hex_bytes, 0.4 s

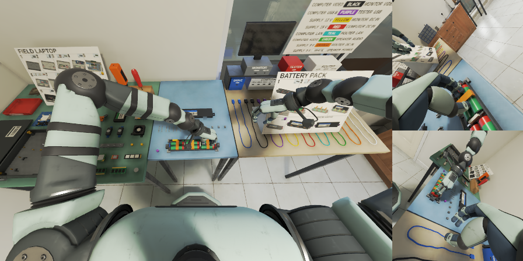R 268 442 322, -1 100 -1, -94 -1 34, 24, tips 13 21 104, 20 57 105, 5 57 105, -8 34 56. L 58 573 281, 1 100 -1, -100 0 -7, 19, tips 13 -23 105, 20 -54 105, 5 -54 105, -8 -36 46. Base. Head 0 58. Camera 607, 0 85 53, 100 0 0

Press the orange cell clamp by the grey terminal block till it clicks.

800800800800800800B448008008008008008008008008008008008007E680D7777FC7D086AC5A80080080080080080080080080080081E855800800800800800
